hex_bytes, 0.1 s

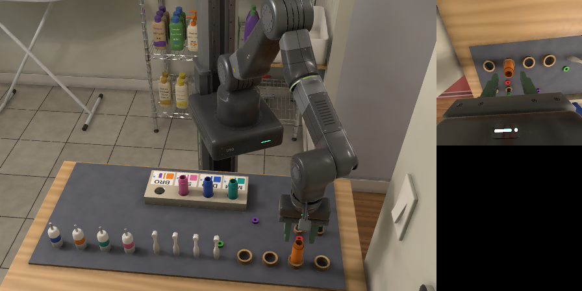R 190 910 720, 0 100 0, -99 0 11, 48. Base. Camera 1026, 0 65 76, 100 0 0

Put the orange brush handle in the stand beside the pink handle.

7FA8008C880080080090B800800800
